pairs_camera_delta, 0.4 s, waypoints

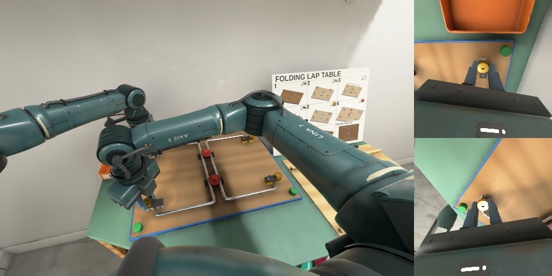R -164 171 432, 1 75 66, 42 -60 68, 22. L -210 43 579, 1 75 66, 2 -66 75, 23. Base. Head -19 41. Camera 466, 0 -75 -66

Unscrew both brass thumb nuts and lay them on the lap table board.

R: position x=+1 y=+0 z=+0 rotation rx=-0.5 ry=-38.6 rz=-33.7 grip=-22 | L: position x=+0 y=-1 z=+1 rotation rx=-0.6 ry=-38.9 rz=-33.9 grip=-23 | base forward=+0 left=+0 turn_left=+0.0
